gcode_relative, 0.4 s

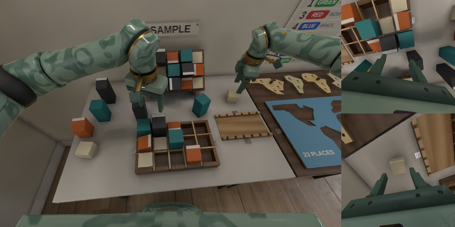R 620 -308 101, 1 0 -100, -99 16 -1, 61. L 456 64 166, -1 0 -100, 36 93 -1, 62. Base. Camera 169 0 529, 57 0 -82, -1 -100 0

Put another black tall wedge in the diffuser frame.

T2 G91 G1 X51.1 Y53.8 Z-10.7 A-0.3 B-0.4 C24.2 S62.0
